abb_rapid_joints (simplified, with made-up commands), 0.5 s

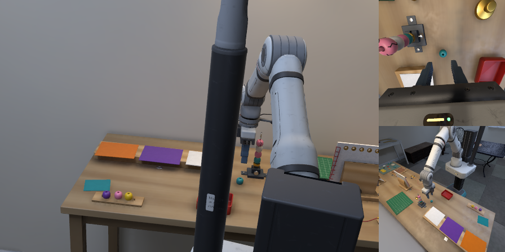R joints -17 44 86 0 50 -84, 648 180 908, 1 0 -100, -98 -19 -1, 39. Torso joints 509. Camera -706 45 1588, 89 22 -40, 27 -96 7
MoveAbsJ [-17.1,44.0,86.0,-0.1,49.5,-83.7], v10, fine, tool0;
g_MoveTo 38.8;
Set_torso [509.4];

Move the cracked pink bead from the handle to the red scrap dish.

MoveAbsJ [-14.0,42.8,71.4,-0.1,65.4,-86.8], v300, fine, tool0;
